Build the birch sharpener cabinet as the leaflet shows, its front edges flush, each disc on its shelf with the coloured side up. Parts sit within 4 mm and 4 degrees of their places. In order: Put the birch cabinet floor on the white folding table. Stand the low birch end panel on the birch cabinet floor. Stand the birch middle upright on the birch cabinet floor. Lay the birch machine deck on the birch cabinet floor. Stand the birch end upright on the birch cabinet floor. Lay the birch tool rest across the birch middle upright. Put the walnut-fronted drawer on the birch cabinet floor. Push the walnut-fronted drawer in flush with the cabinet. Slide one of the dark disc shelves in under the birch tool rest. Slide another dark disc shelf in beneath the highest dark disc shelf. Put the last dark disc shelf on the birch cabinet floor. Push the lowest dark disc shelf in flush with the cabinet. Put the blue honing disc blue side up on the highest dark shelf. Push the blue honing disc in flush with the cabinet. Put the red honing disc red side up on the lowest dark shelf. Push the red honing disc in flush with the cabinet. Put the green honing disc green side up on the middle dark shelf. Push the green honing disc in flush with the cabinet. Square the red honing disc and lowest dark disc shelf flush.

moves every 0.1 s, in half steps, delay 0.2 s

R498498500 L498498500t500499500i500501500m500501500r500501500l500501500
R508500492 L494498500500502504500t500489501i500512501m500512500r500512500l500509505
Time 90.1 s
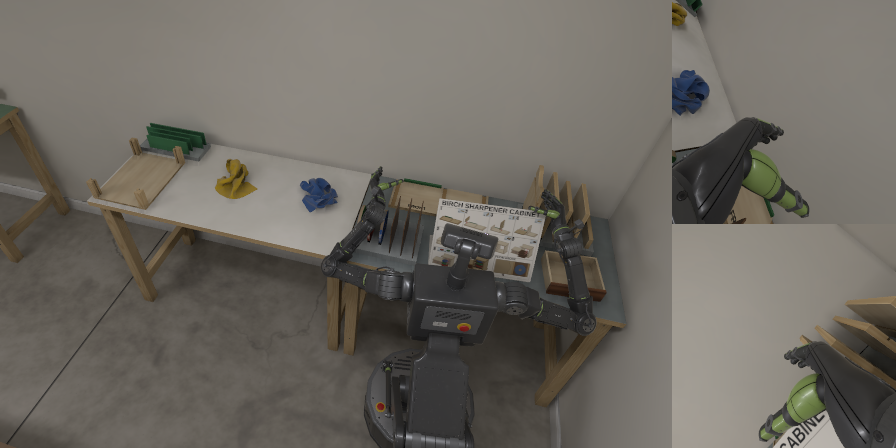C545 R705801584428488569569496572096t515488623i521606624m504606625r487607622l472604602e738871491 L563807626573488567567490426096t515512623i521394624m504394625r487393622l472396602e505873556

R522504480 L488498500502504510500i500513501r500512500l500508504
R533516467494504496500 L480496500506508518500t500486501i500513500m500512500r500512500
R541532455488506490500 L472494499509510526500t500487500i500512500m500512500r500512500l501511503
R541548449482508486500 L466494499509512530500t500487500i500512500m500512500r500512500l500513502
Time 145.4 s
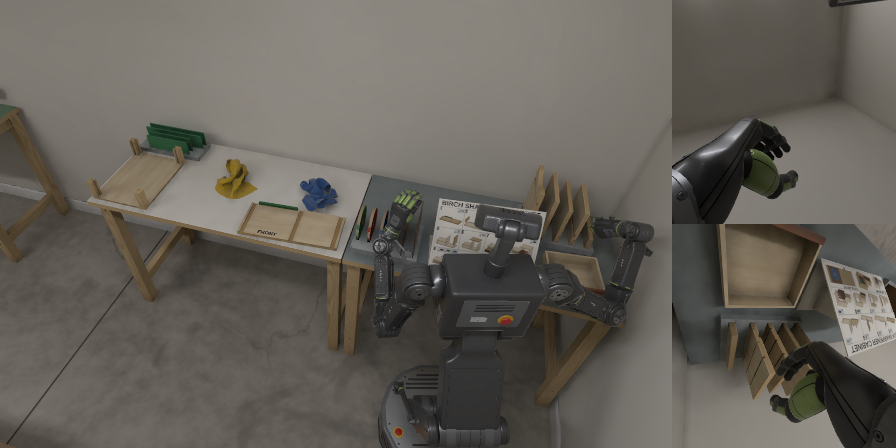C545 R767813566537524590429570510029t515525624i524569625m506569625r490540566l478539560e746838481 L583787567569475568517597518029t515475624i522431625m504431625r487431622l472429610e554870485

R520528512497520532500
R518530512497520532500
R516530514497520532500
R514532516497520532500
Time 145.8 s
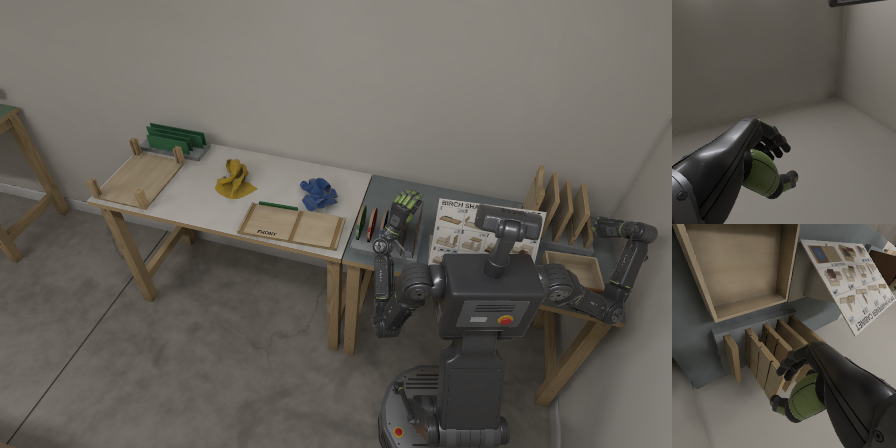C545 R772820569542537583416551520029t515525624i524569625m506569625r490540566l478539560e746839483 L583787567569475568517597518029t515475624i522431625m504431625r487431622l472429610e554870485

R514536514497520532500
R514538516497520532500
R510540516495518530500
R508542516495518530500
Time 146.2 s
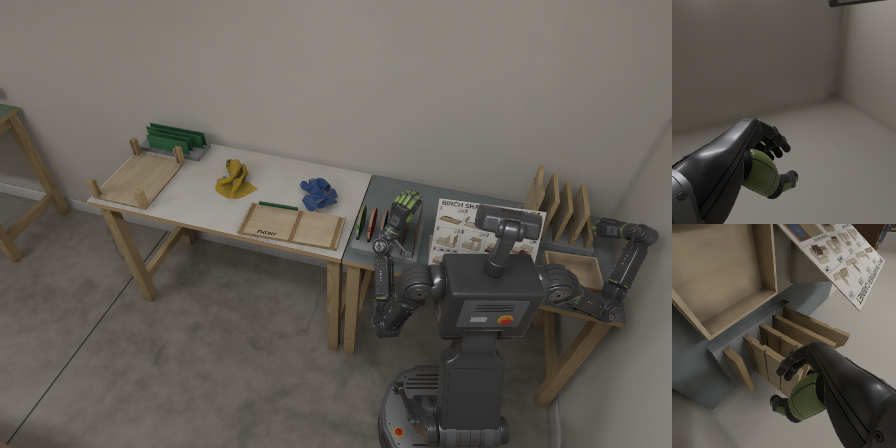C545 R776828572543551575410530532029t515525624i524569625m506569625r490540566l478539560e744841486 L583787567569475568517597518029t515475624i522431625m504431625r487431622l472429610e554870485

R506544516495520530500
R506542516493520528500
R504532514494514522500
R502522508496510516500e492506514
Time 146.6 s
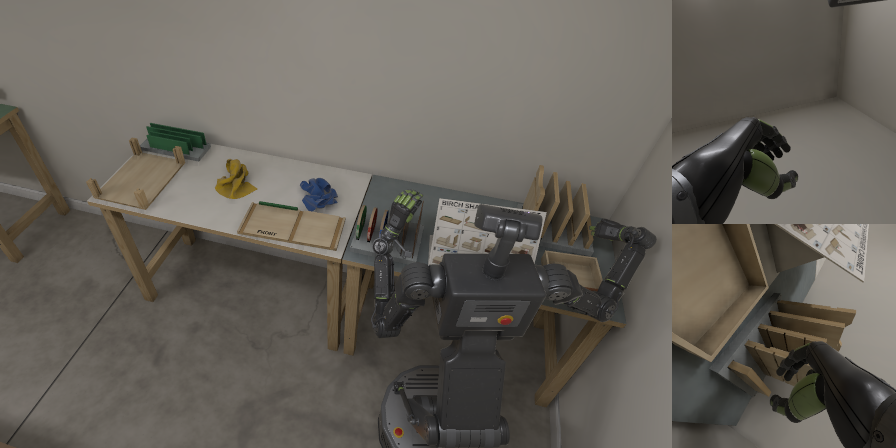C545 R779839576540564566411510544029t515525624i524569625m506569625r490540566l478539560e742843489 L583787567569475568517597518029t515475624i522431625m504431625r487431622l472429610e554870485

R498510502
R498500500500502502500
R498496498
hold
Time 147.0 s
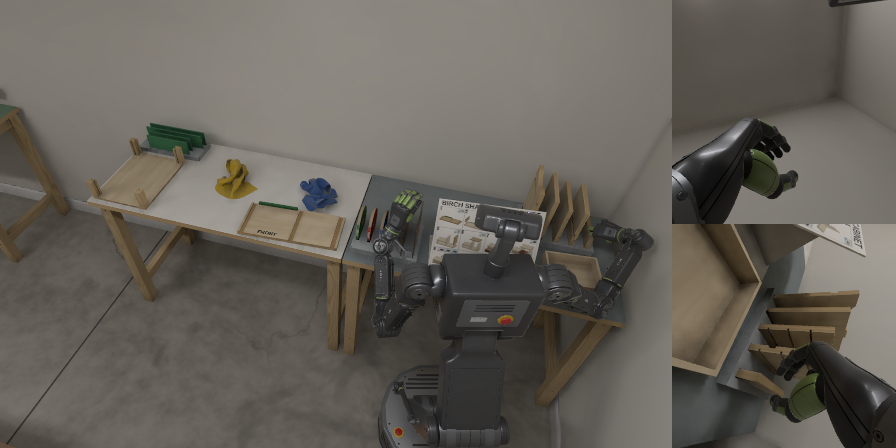C545 R779845578536571560414501551029t515525624i524569625m506569625r490540566l478539560e741844491 L583787567569475568517597518029t515475624i522431625m504431625r487431622l472429610e554871485

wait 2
R498496496
R496496494
R496496496
hold
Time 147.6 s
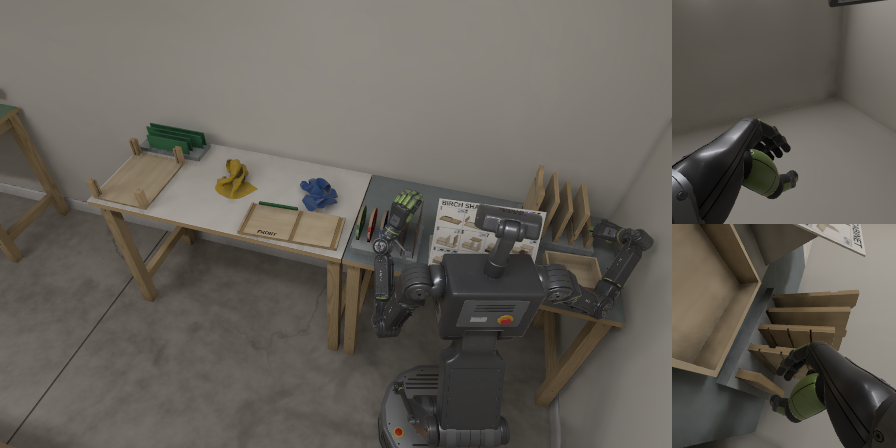C545 R779845578536571560414501551029t515525624i524569625m506569625r490540566l478539560e741844491 L583787567569475568517597518029t515475624i522431625m504431625r487431622l472429610e554870485

hold
R500508518502498500500
R503520536502496500500
R505530550502496500500
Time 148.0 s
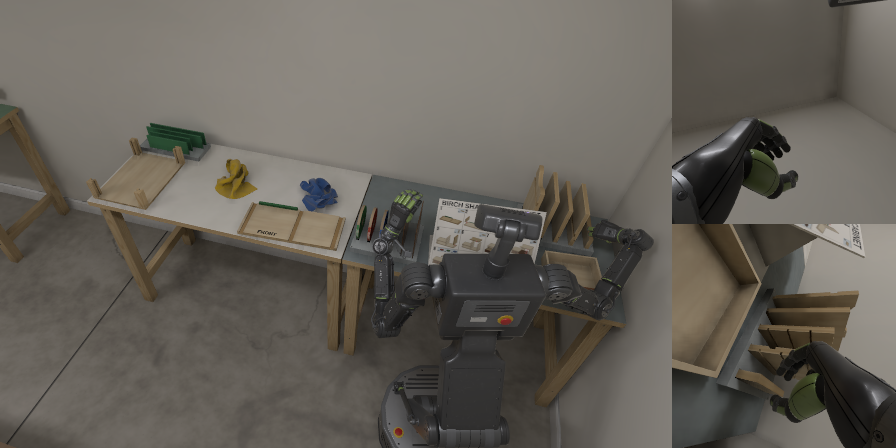C545 R779845578536571560414500551029t515525624i524569625m506569625r490540566l478539560e741844491 L583787567569475568517597518029t515475624i522431625m504431625r487431622l472429610e554870485

R507534558
R509538560500498500500
R511538558e493482552
R511536552
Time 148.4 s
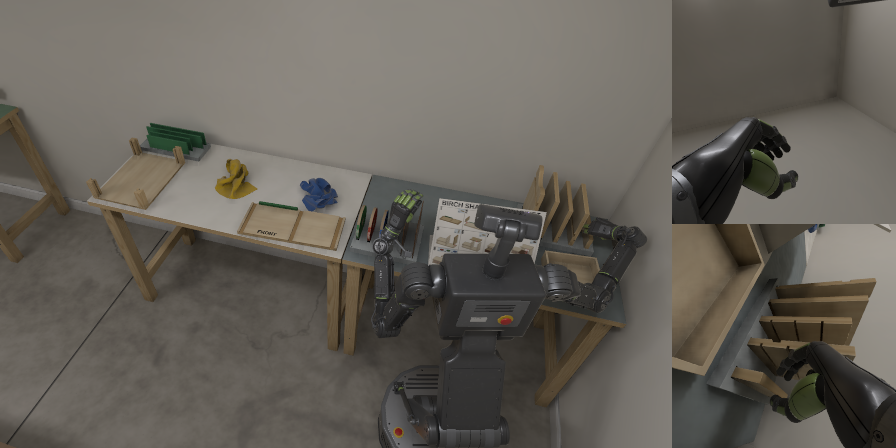C545 R781852590535571562413500549029t515525624i524569625m506569625r490540566l478539560e741842497 L583787567569475568517597518029t515475624i522431625m504431625r487431622l472429610e554871485

R509532550
R509528544
R509524538
R507522532
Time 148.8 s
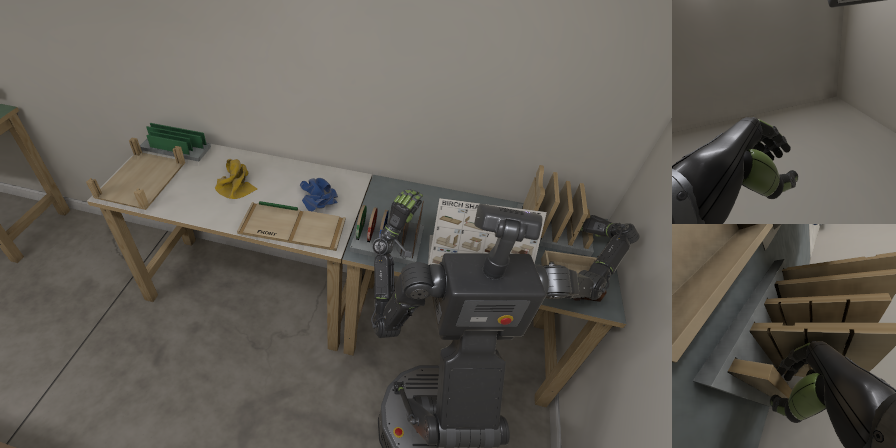C545 R784861602534571562413500549029t515525624i524569625m506569625r490540566l478539560e740837508 L583787567569475568517597518029t515475624i522431625m504431625r487431622l472429610e554870484

R507518528
R502510516
hold
R498496498
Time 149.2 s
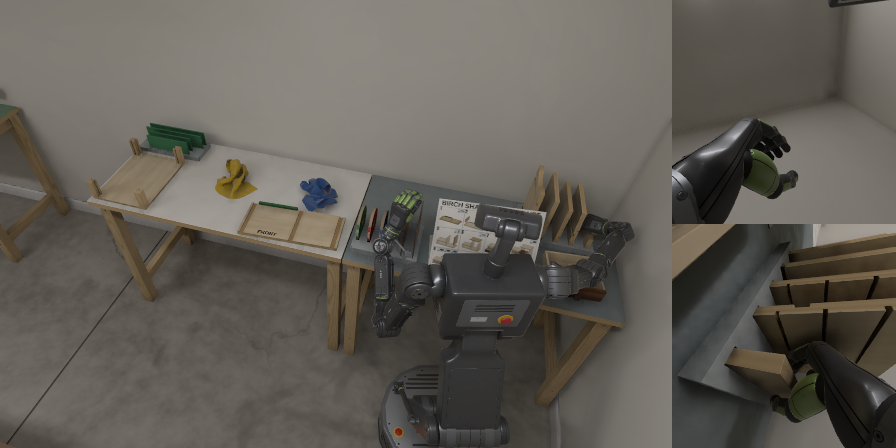C545 R785866609534571562413500549029t515525624i524569625m506569625r490540566l478539560e739831517 L583787567569475568517597518029t515475624i522431625m504431625r487431622l472429610e554870484

hold
hold
Rt500505500i500495500m500495500
hold
Rt500505500i500495500m500495500
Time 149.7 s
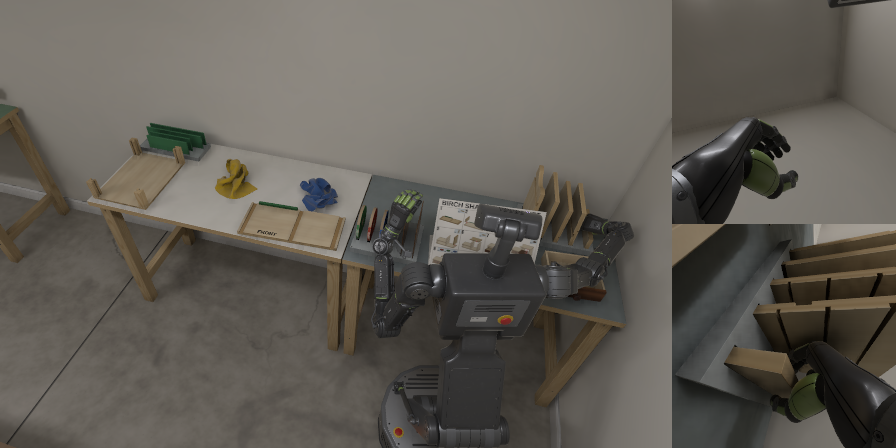C545 R786866609535571562413500549029t515525624i524569625m506569625r490540566l478539560e739830518 L583787567569475568517597518029t515475624i522431625m504431625r487431622l472429610e554870484

Rt500504500i500495500m500495500
Rt500504500i500495500m500498500
Rt500499500i500495500m500500499
Ri500495500m500501500
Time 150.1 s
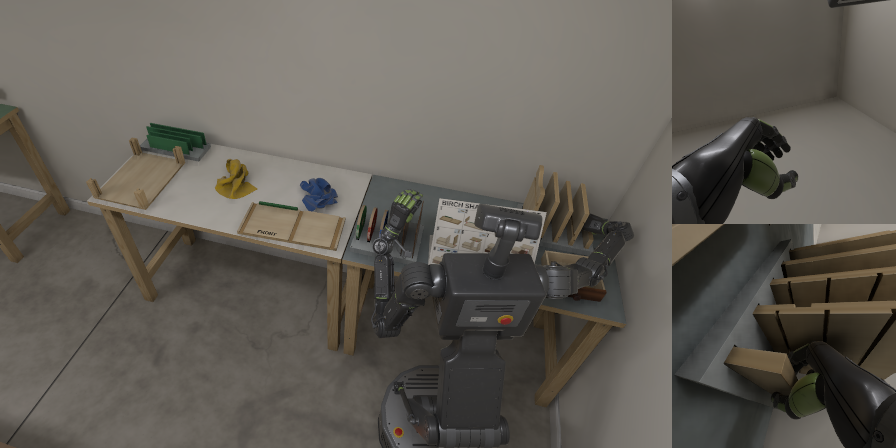C545 R786866609535571562413500549018t515530625i524562625m506563626r490540566l478539560e739830518 L583787567569475568517597518029t515475624i522431625m504431625r487431622l472429610e554870484

Rt500505498i500499499m500497499
Rt501513497i499497499m500494499r500500498l501500498
Rt501517495i499495497m500492497r500500497l501500497
Rt502516496i499494498
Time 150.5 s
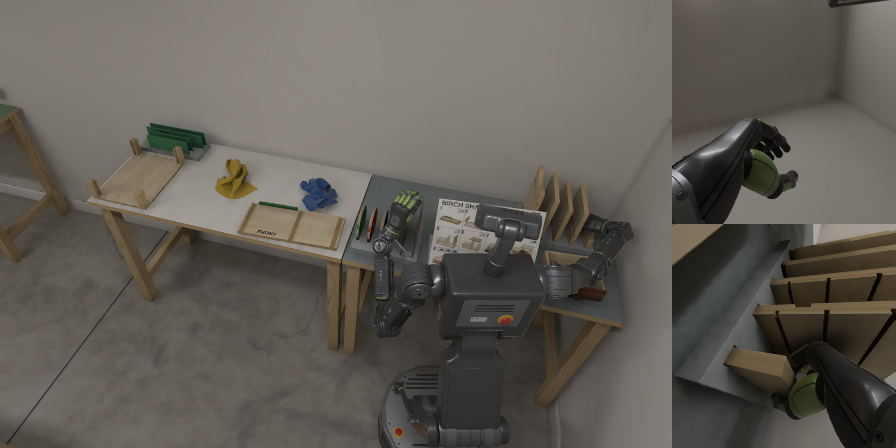C545 R785866609535571562413500549016t515530624i524560626m506563625r490540566l478539560e739830518 L583787567569475568517597518029t515475624i522431625m504431625r487431622l472429610e554870484

Ri499493498r500500497l501500497
Rr500500497
Rl501500498
Rr500500497l500500498
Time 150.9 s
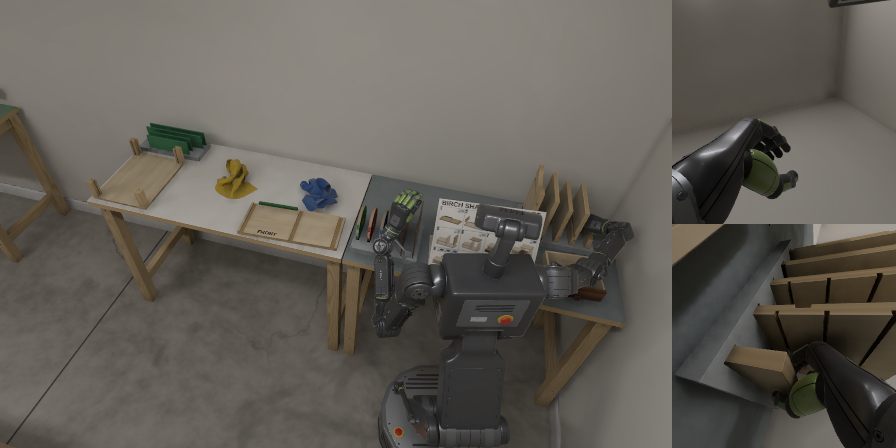C545 R786866609535571562413500549014t515532624i524560625m507562625r490540562l479539556e739830518 L583787567569475568517597518029t515475624i522431625m504431625r487431622l472429610e554870484

R498492498
R498476498r500501497l500500498
R496456494
R491444474
R485444450r500501498l500501499e505534456
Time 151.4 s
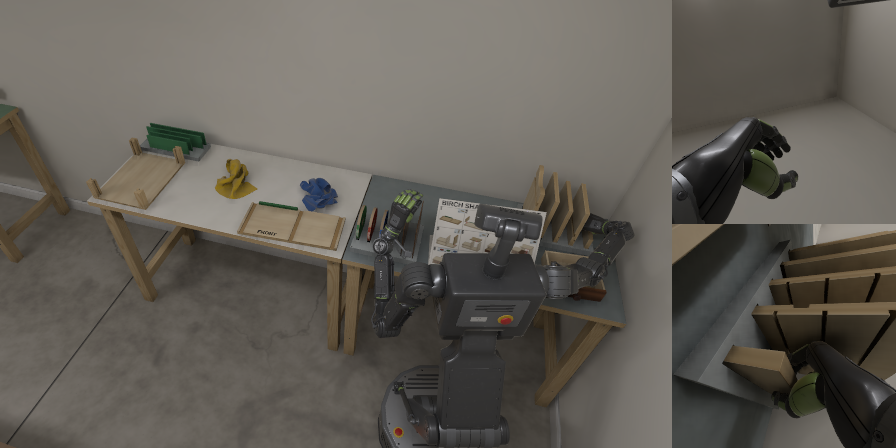C545 R786864609535571561413500549014t515532624i524560626m507562625r490540559l479539554e739830517 L583787567569475568517597518029t515475624i522431625m504431625r487431622l472429610e554870484

R479452428
R476462414500500500500
R474466406t506513496i498493497m499492497r499501499l500501499
R474468408
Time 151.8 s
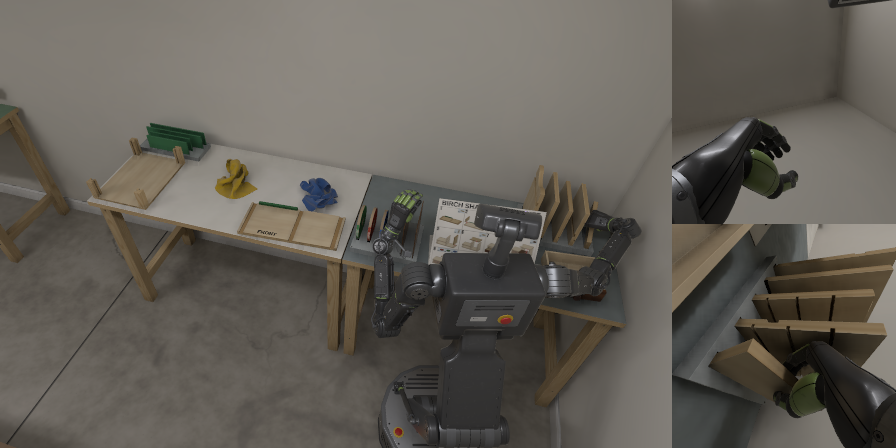C545 R782852599535570562413500549013t512533624i524560626m507562625r490542557l479540552e741838504 L583787567569475568517597518029t515475624i522431625m504431625r487431622l472429610e554871484

R474456412e497522446
R472436419t504515495m500496498r500501500l500501500
R469418431
R467410441
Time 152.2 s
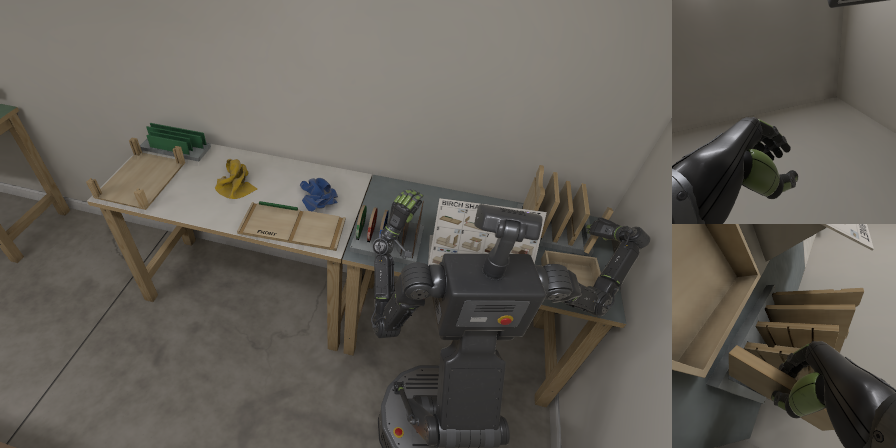C545 R778843579535570562413500549013t517532624i523560625m506559624r490542556l478541551e741844491 L583787567569475568517597518029t515475624i522431625m504431625r487431622l472429610e555870485

R465402459t500514496i499491497
R462396481
R458398509
R455404533e531442533
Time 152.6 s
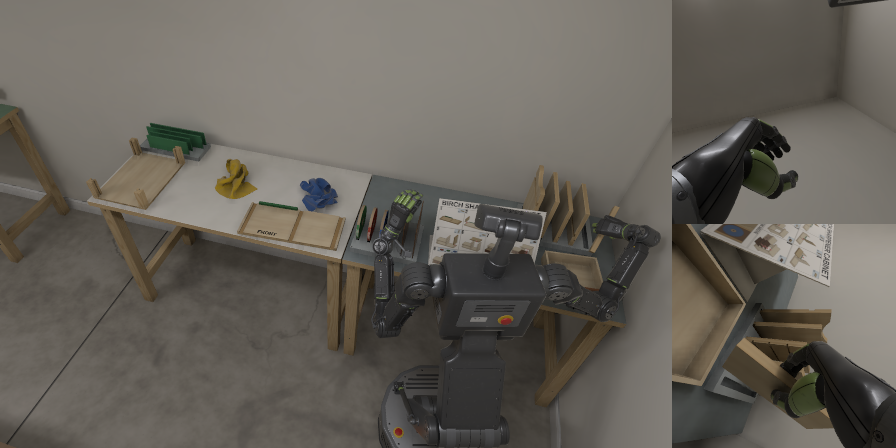C545 R772827568535570562413500549013t517532624i523561625m506560624r490543556l478542551e744841488 L583787567569475568517597518029t515475624i522431625m504431625r487431622l472429610e555870484

R451412551
R445420561502500500500
R435430559504504502500
R425436549506510504500t499514495e509452532
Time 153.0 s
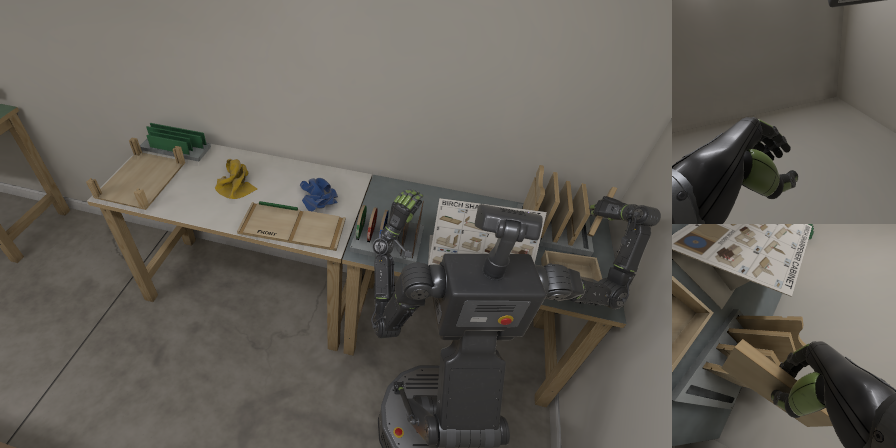C545 R762806574535571561413501549013t517532624i524561625m506560624r490543556l478542551e751828494 L583787567569475568517597518029t515475624i522431625m504431625r487431622l472429610e554871485

R414442526506512506500e503468530
R412448502506510504500e500476524
R428462485506506502500e500486512
R450474479504504502500
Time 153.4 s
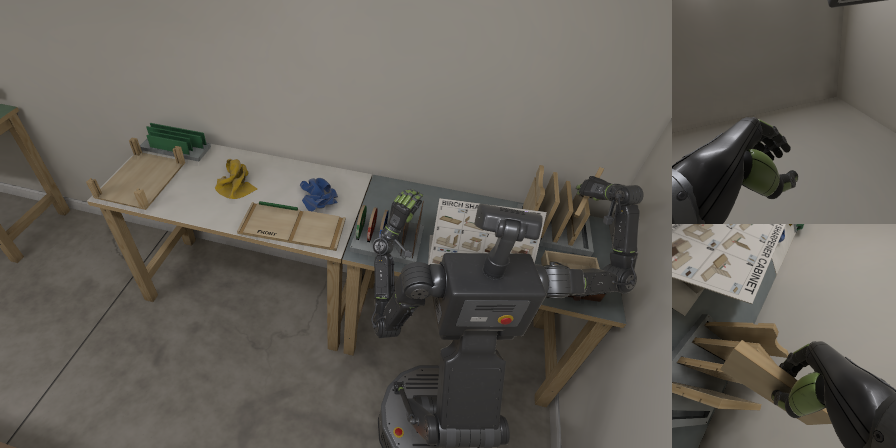C545 R747793585538571560417498555013t516532624i524560625m506561625r490543556l478542551e754816500 L583787567569475568517597518029t515475624i522431625m504431625r487431622l472429610e555870484

R474488485
hold
R498496498
hold
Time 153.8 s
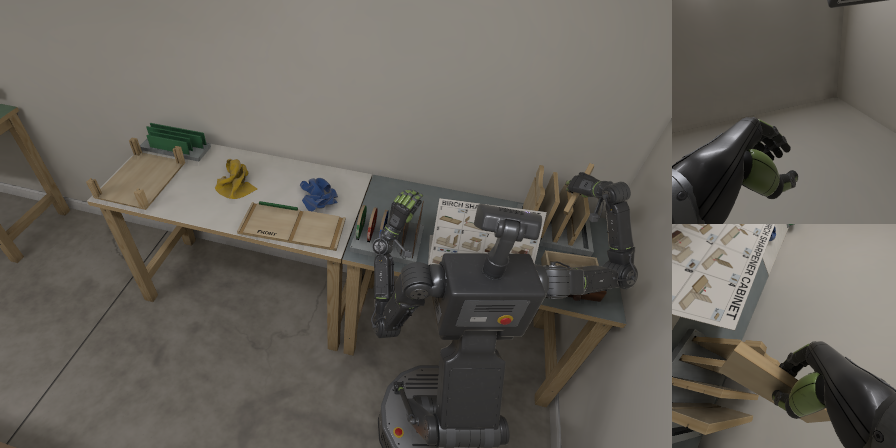C545 R736787582539570559419496558013t515532624i524560625m506561625r490543556l478542551e754813502 L583787567569475568517597518029t515475624i522431625m504431625r487431622l472429610e555870484

hold
hold
R496496496
R496496496
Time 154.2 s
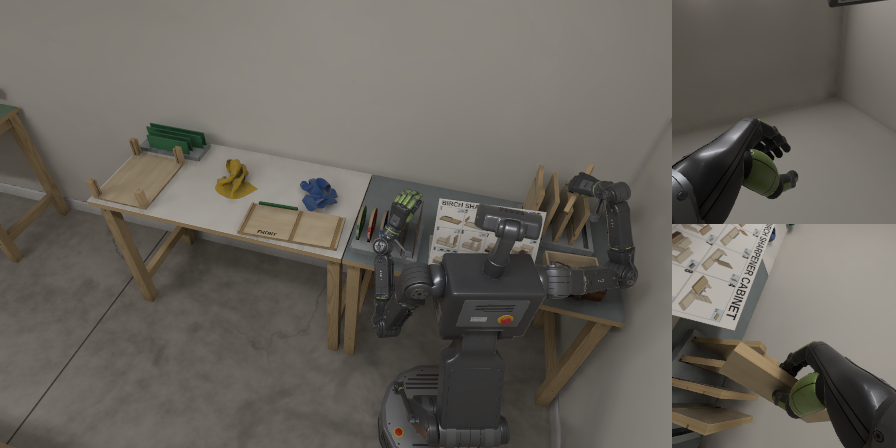C545 R736787582539570560419496558013t515532624i524560625m506561625r490543556l478542551e754813502 L583787567569475568517597518029t515475624i522431625m504431625r487431622l472429610e555870484

hold
R496496498
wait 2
B500501500
B501504502
Rt501513496 B503509504
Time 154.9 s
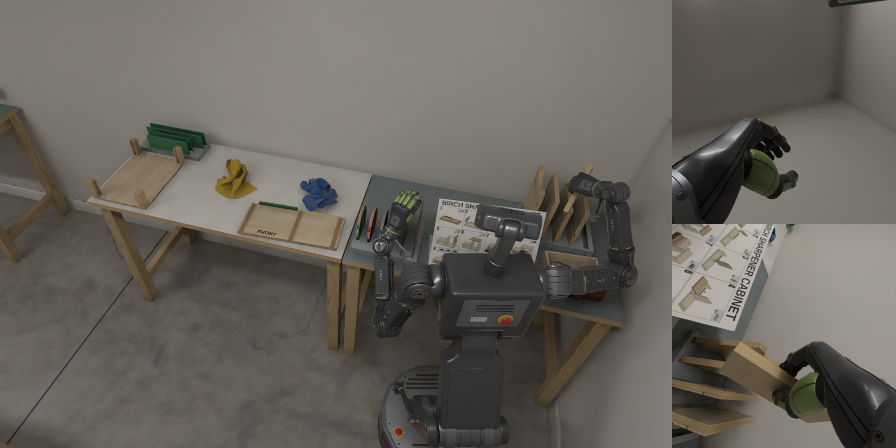C545 R736787582539570560419496558013t515532624i524560625m506561625r490543556l478542551e754813502 L583787567569475568517597518029t515475624i522431625m504431625r487431622l472429610e555870484

B505514506
B506518508
B507523511
B508527513
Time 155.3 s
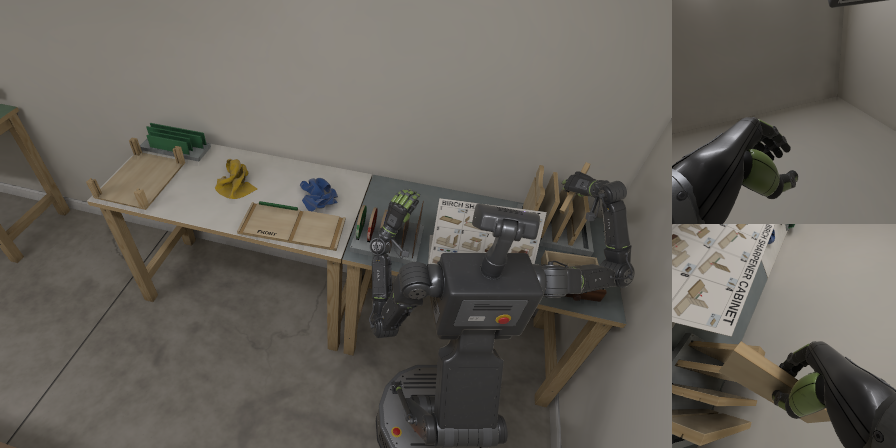C545 R732787584538570560418496557013t515532624i524560625m506561625r490543556l478542551e750813505 L579787568568475569517597518029t515475624i522431625m504431625r487431622l472429610e551870485

B510531514
B511535516
B512539518
B513543520
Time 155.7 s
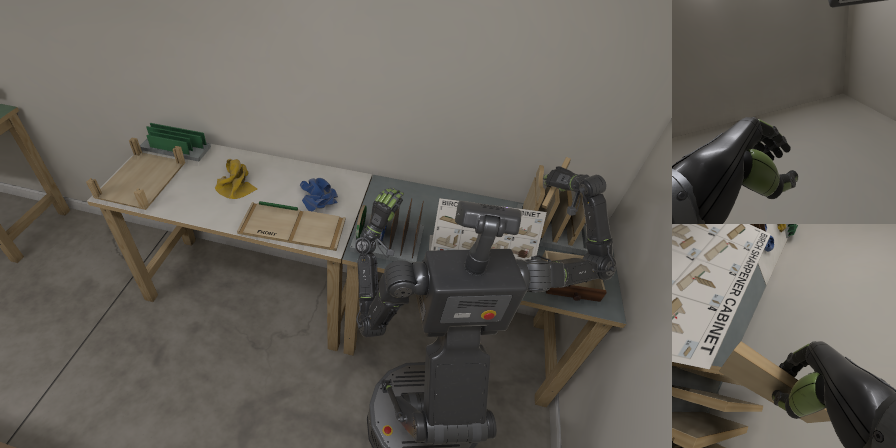C545 R715787591536570562416496554013t515532624i524560625m506561625r490543556l478542551e737813513 L563787569565475571516597519029t515475624i522431625m504431625r487431622l472429610e539870485

B515547522
B515550524
B516553525
B517556526
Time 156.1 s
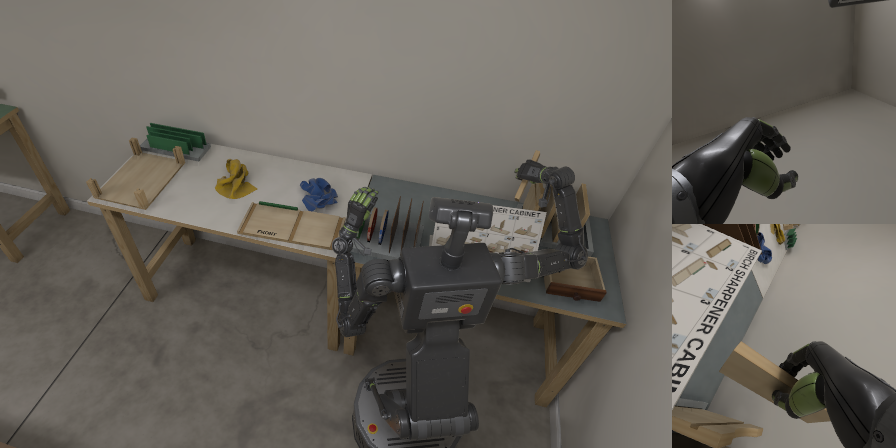C545 R689787602532570564413496549013t515532624i524560625m506561625r490543556l478542551e715813525 L538787571561475575515597520029t515475624i522431625m504431625r487431622l472429610e519870486

B518558527
B519561528
B519564529
B519566530
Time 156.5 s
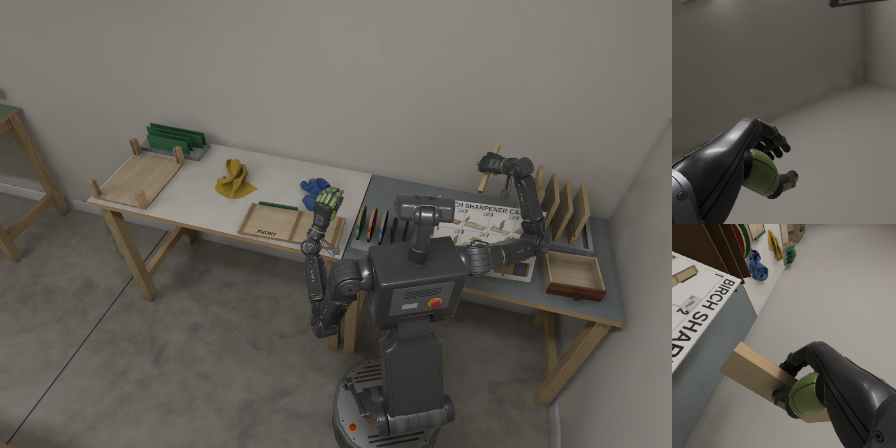C545 R648787615526570566409496541013t515532624i524560625m506561625r490543556l478542551e677813542 L501787570554475580513597521029t515475624i522431625m504431625r487431622l472429610e486870483

B520567531
B521569532
B521570533
B521570533
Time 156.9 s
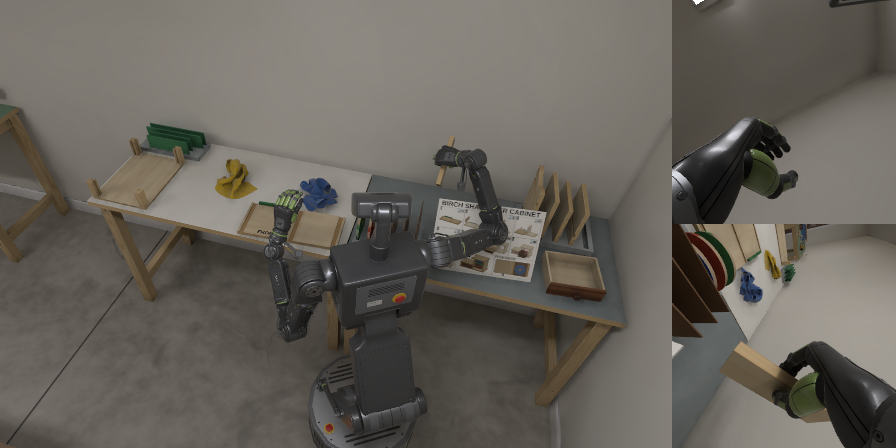C545 R610787623521570568406496533013t515532624i524560625m506561625r490543556l478542551e650813552 L467787567547475584512597522029t515475624i522431625m504431625r487431622l472429610e463870479

B521571533
B521571532
B521571533
B520570532
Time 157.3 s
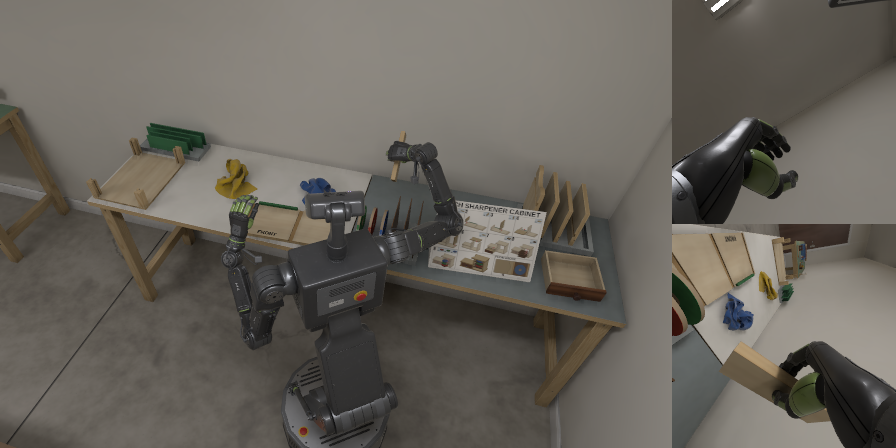C545 R557787630513570570403496522013t515532624i524560625m506561625r490543556l478542551e599813564 L422787558537475589509597523029t515475624i522431625m504431625r487431622l472429610e423870469

B520569532
B521569532
B520567532
B519565530
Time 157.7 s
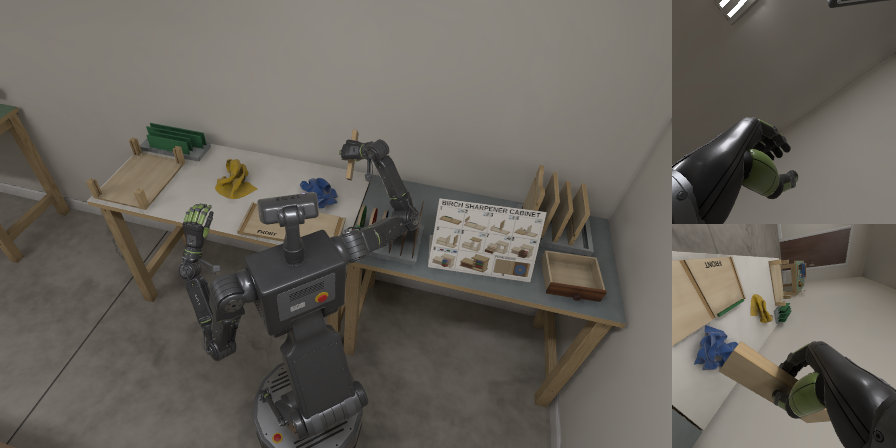C545 R516787631507570571401496514013t515532624i524560625m506561625r490543556l478542551e569813568 L387787547529475592507597524029t515475624i522431625m504431625r487431622l472429610e401870460

B519563529
B519562528
B518559527
B517556526
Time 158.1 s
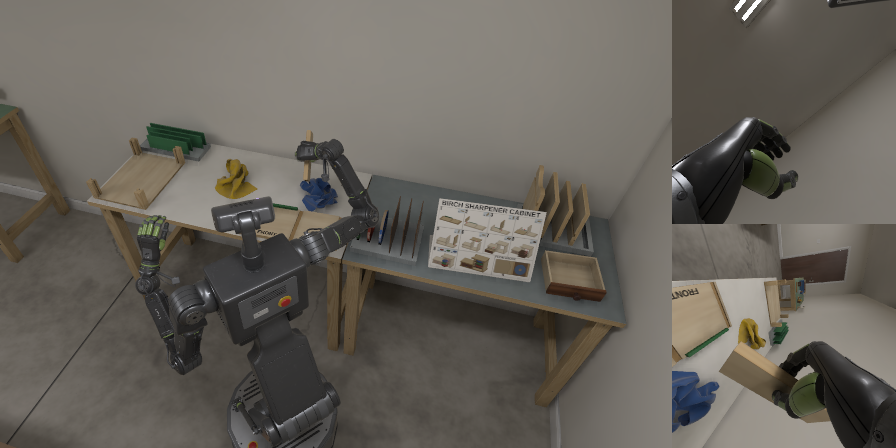C545 R472787627500570571400496504013t515532624i524560625m506561625r490543556l478542551e531813571 L351787532521475595505597525029t515475624i522431625m504431625r487431622l472429610e373870447

B516553525
B515550524
B514547522
B513543520
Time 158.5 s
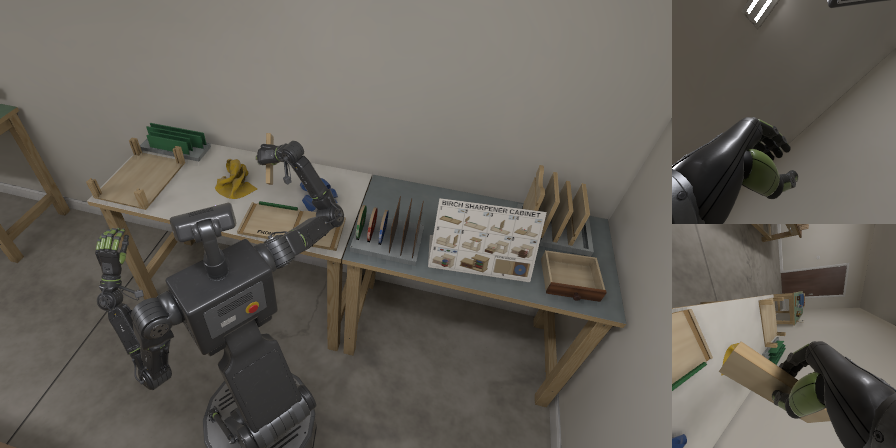C545 R434787621494570571400496496013t515532624i524560625m506561625r490543556l478542551e497813569 L322787517513475596503597525029t515475624i522431625m504431625r487431622l472429610e350870434

B513539518
B511535516
B510532514
B509527513
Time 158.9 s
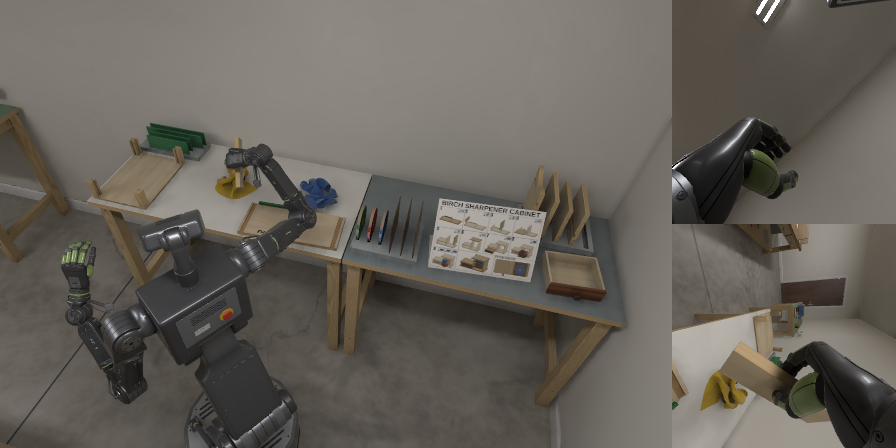C545 R405787614490570571401496490013t515532624i524560625m506561625r490543556l478542551e472813567 L300787503507475597501597525029t515475624i522431625m504431625r487431622l472429610e334870422

B507522511
B505518508
B504514506
B503509504
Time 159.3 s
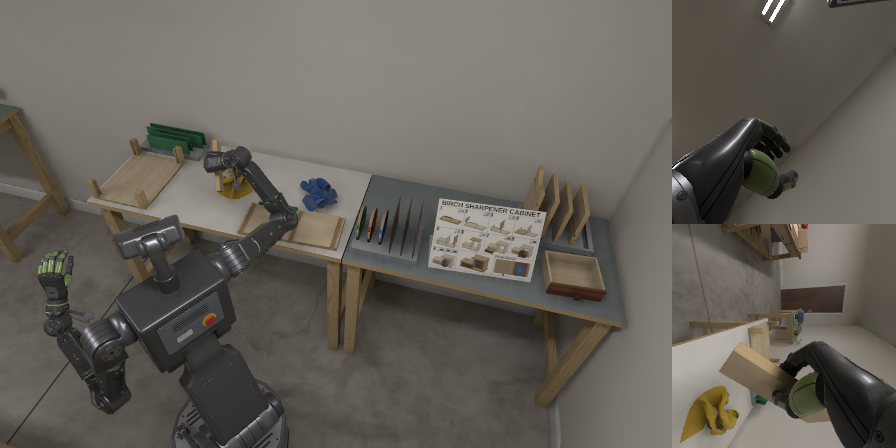C545 R387787609487570570401496486013t515532624i524560625m506561625r490543556l478542551e455813564 L286787493503475597500597525029t515475624i522431625m504431625r487431622l472429610e323870414

B502504502
hold
hold
hold
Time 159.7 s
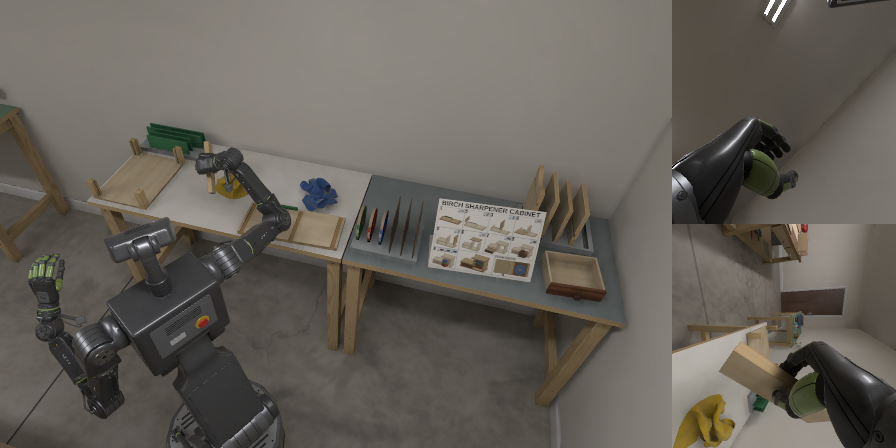C545 R381787607486570570401496485013t515532624i524560625m506561625r490543556l478542551e450813563 L281787490502475597500597525029t515475624i522431625m504431625r487431622l472429610e320870411

hold
hold
hold
hold
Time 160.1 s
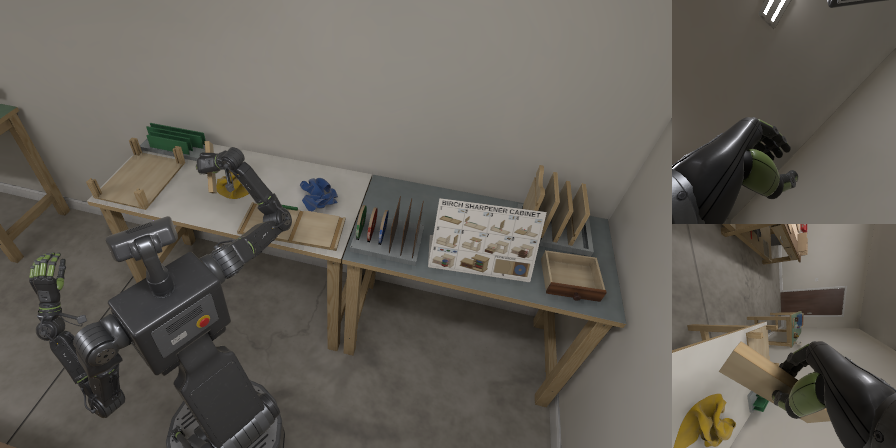C545 R381787608486570570401496485013t515532624i524560625m506561625r490543556l478542551e450813563 L282787491502475597500597525029t515475624i522431625m504431625r487431622l472429610e320870411

hold
R510514500
R520534504
R530554509
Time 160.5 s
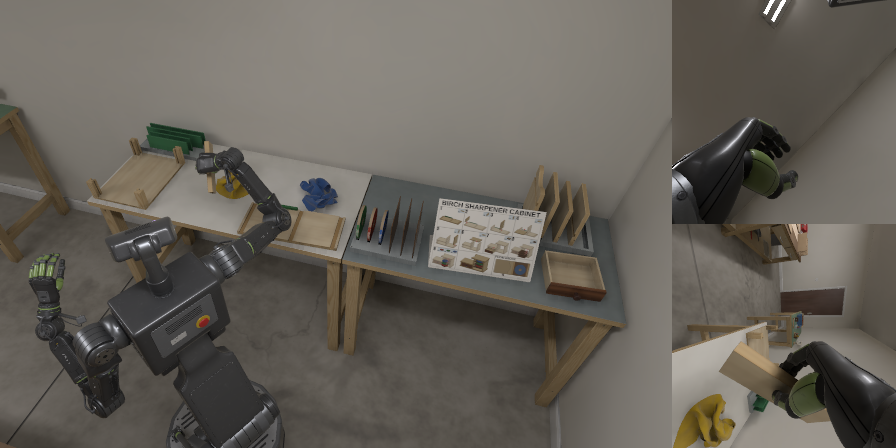C545 R381787608486570570401496485013t515532624i524560625m506561625r490543556l478542551e450813563 L282787491502475597500597525029t515475624i522431625m504431625r487431622l472429610e320870411

R538570515
R542582517500506500500
R540586515500510502500
R534588515500518506500
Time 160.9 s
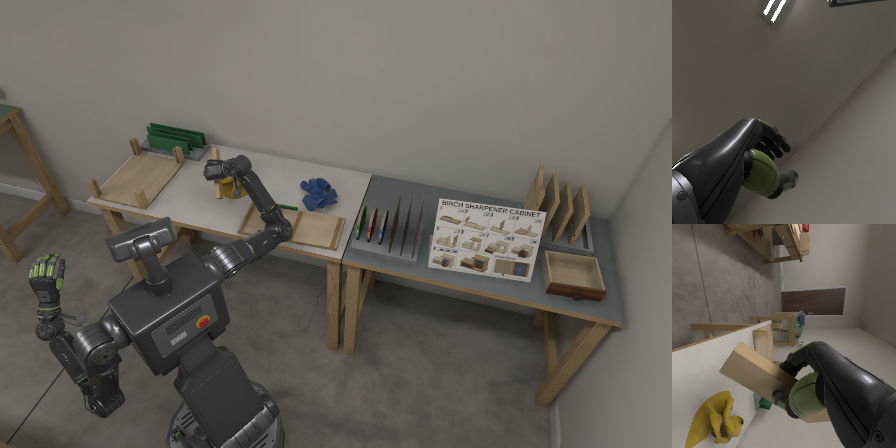C545 R387799611485570570401495484013t515532624i524560625m506561625r490543556l478542551e451825558 L282787490502475597500597525029t515475624i522431625m504431625r487431622l472429610e319870411

R532588515500526510500
R532588513500530510500
R530590513500530510500
R526592513502526510500
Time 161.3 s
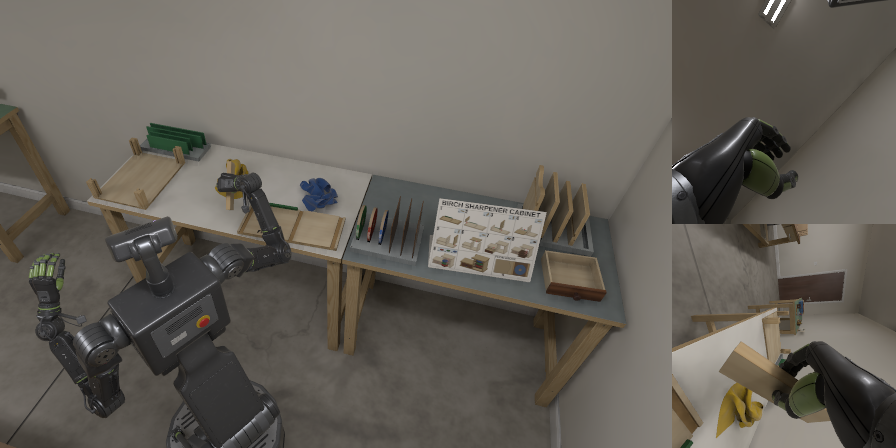C545 R395820615491570571401490497013t515532624i524560625m506561625r490543556l478542551e449844545 L282787490502475597500597525029t515475624i522431625m504431625r487431622l472429610e320870411

R522592514502522508500
R518590512
R512584508500504500500
R506566504
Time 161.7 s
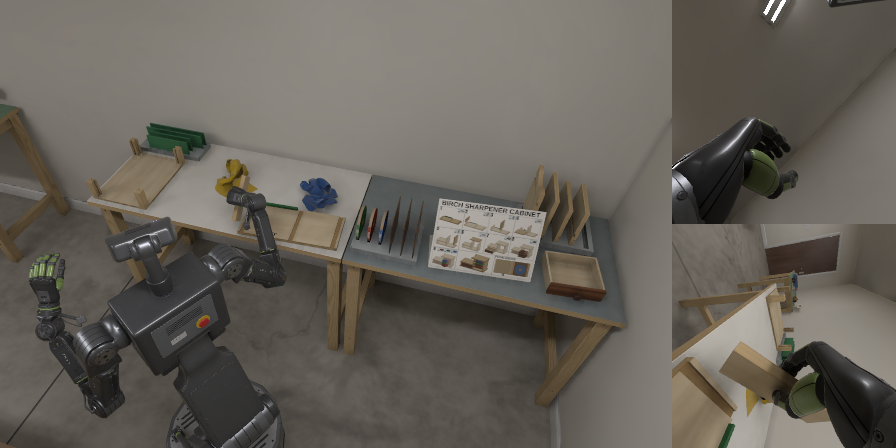C545 R401841619500569572403482516013t515532624i524560625m506561625r490543556l478542551e444858529 L282787490502475597500597525029t515475624i522431625m504431625r487431622l472429610e320870411

R500546500
R496530496t505512497i499490497m499495499
R496506498
hold
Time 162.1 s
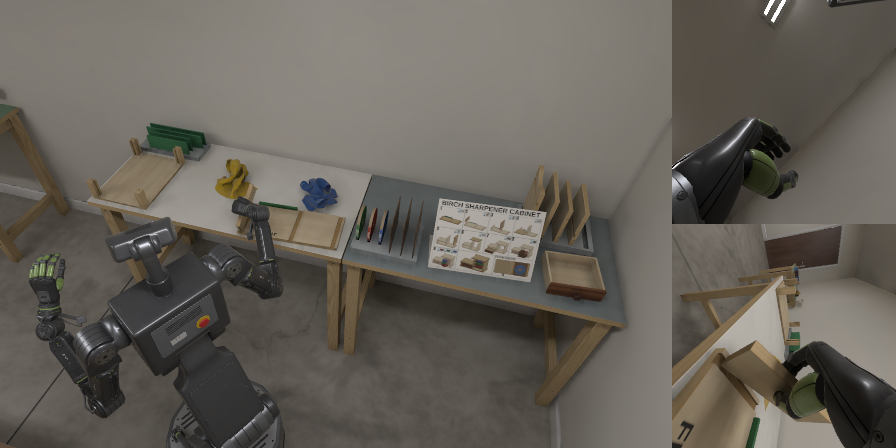C545 R403857620501569572403482518013t514532624i524560625m506561625r490543556l478542551e442863521 L282787490502475597500597525029t515475624i522431625m504431625r487431622l472429610e320870411

Rt501514496i498492497m500496498
hold
hold
R500494498
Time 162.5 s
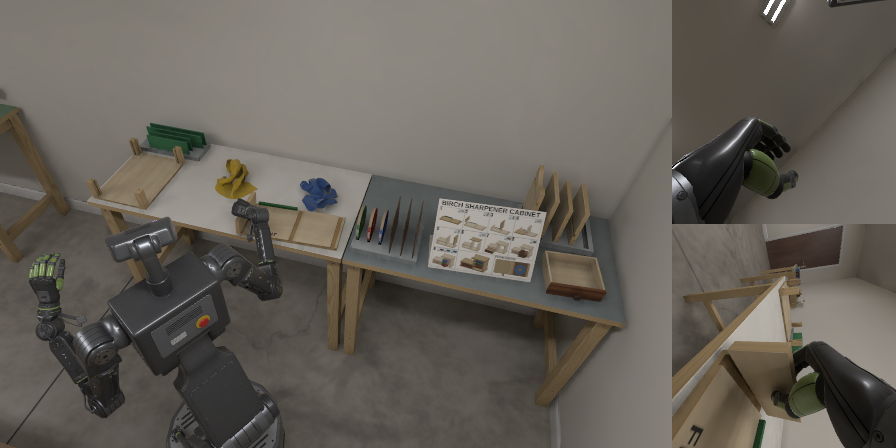C545 R403858620501569572403482518014t516531624i524559625m506560625r490543556l478542551e442863520 L282787490502475597500597525029t515475624i522431625m504431625r487431622l472429610e320870411

R500494500
hold
hold
hold
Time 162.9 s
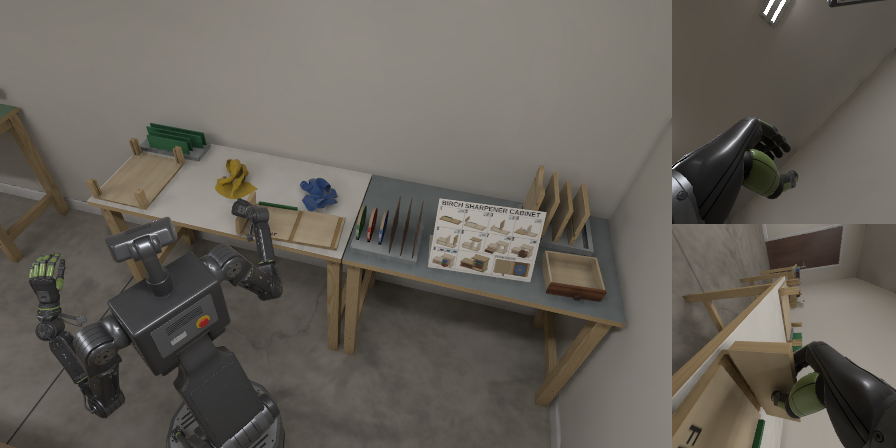C545 R403858621501569572403482518014t516531624i523559625m506560625r490543556l478542551e442863521 L282787490502475597500597525029t515475624i522431625m504431625r487431622l472429610e320870411

R500502508500498500500
R500510520498494500500
R502514524498494500500
R502514522498496500500t500514496
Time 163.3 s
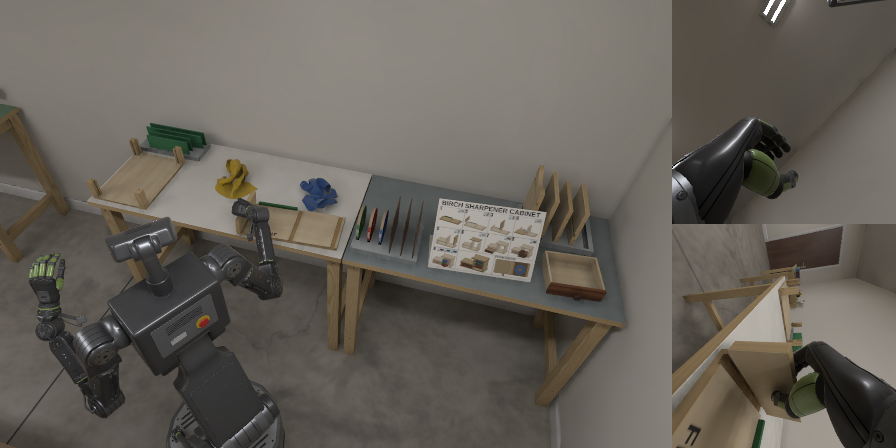C545 R403858621500570572403482518014t516531624i523559625m506560625r490543556l478542551e442863521 L282787490502475597500597525029t515475624i522431625m504431625r487431622l472429610e320870411

R500514512
R500512502500498500500
R506508496
R512502494
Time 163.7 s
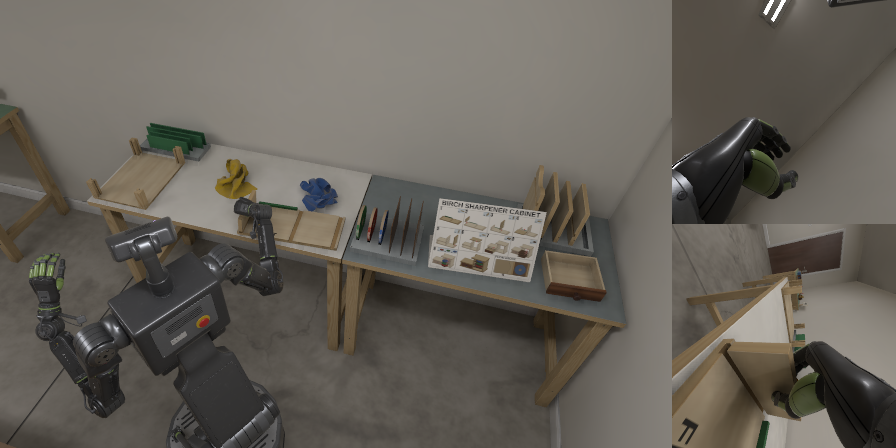C545 R403862627498571571403483515014t515531624i523559625m506561625r490543556l478542551e442861525 L282787491502475597500597525029t515475624i522431625m504431625r487431622l472429610e320870411

R510502494500500496500
R506500496500500492500
R500498498500500490500
R498498498498500490500
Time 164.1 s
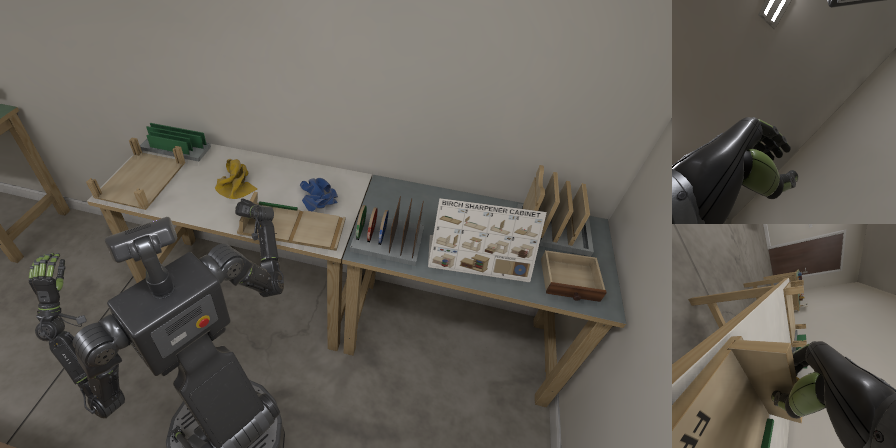C545 R405864626498571571402483514013t516532624i523560625m506560625r490543556l478542551e443861524 L282787490502475597500597525029t515475624i522431625m504431625r487431622l472429610e320870411

R496498498498500490500
R496498498498500490500
R496500498498500490500
R496500498498500490500
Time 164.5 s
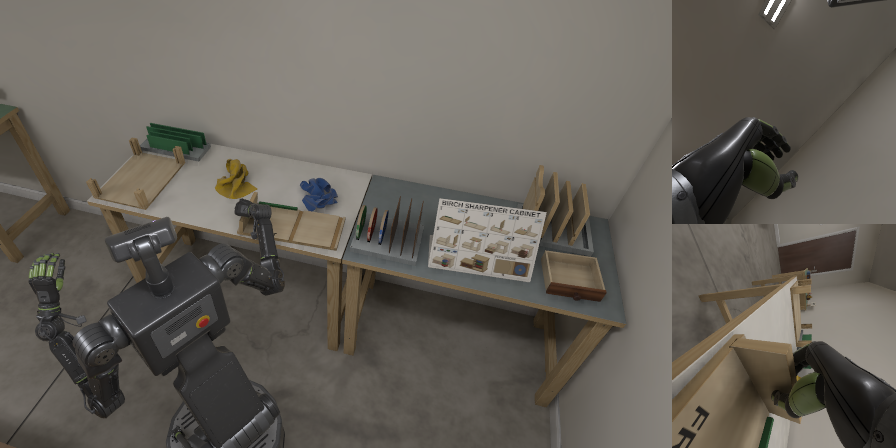C545 R404864626503572570401490514013t516532624i523560625m506560625r490543556l478542551e444860526 L282787490502475597500597525029t515475624i522431625m504431625r487431622l472429610e320870411

R494500500498500490500t499513496
R490500500500500492500
R494500498500500494500
R498498498500500498500
